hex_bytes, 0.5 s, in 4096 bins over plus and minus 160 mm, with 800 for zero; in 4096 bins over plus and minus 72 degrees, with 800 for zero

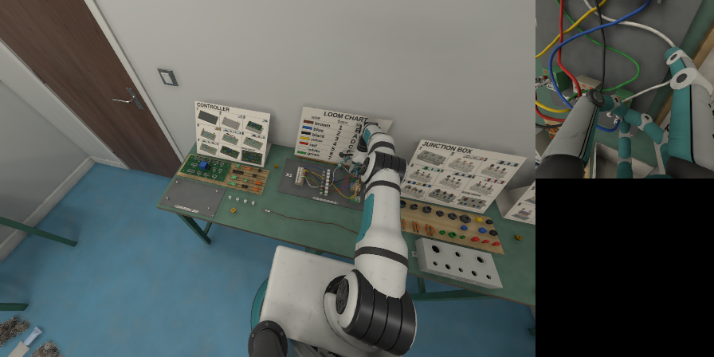R 477 866 608, 4 96 -28, 83 12 55, 1, tips 0 -7 133, 89 -29 145, 5 4 131, -7 9 134, -89 -29 145. Base. Camera 1760, 0 83 55, 100 0 0

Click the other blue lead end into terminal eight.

7F77F47DA800800800F5F8007048A18D87B177787A8B28877758C08937287B577B800800800
